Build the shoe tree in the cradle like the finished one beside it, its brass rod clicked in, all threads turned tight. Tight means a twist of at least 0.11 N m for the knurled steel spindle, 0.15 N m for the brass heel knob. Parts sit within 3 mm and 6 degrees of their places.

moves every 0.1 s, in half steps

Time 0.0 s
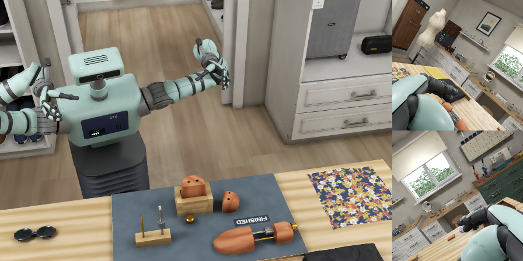C538 R402688521594519470469501405080t513490603i518589604m503590605e307713536 L513702577460515410409498541081t513510603i518411604m503411605e524752672

R497498501 L497496501
B502502499
B505509497
B511518494
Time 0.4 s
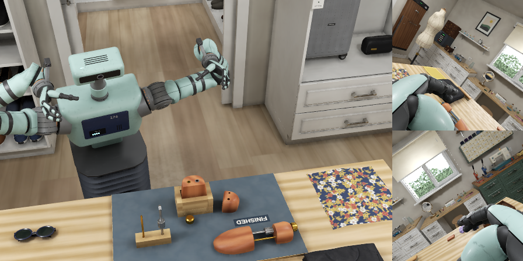C538 R403688521593518469468502405080t513490603i518589604m503590605e308713536 L514701576459515410409498541081t513510603i518411604m503411605e526752671

B516526491
B521534488
B525541486
B529546484
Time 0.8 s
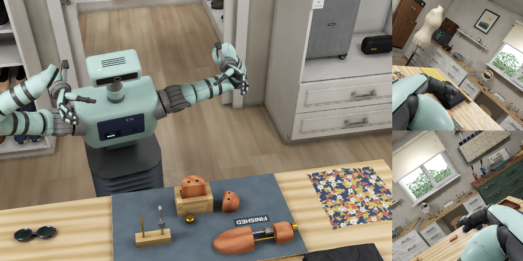C538 R416689517592518466465502406080t513490603i518589604m503590605e322713535 L529702568456515411410497544081t513510603i518411604m503411605e544752663

R501496504 L501498504 B532550483
B534553482
B535555481
B535556481
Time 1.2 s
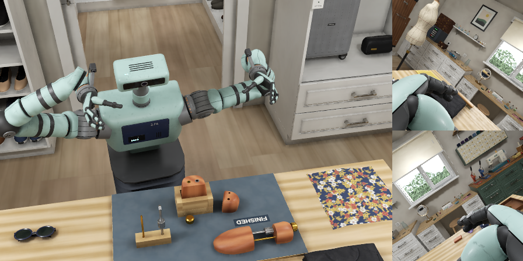C538 R440688509590519460459501409080t513490603i518589604m503590605e343713534 L555702553450515414413497550081t513510603i518411604m503411605e572752648

B535555481
B533552482
B530548483
B527543485
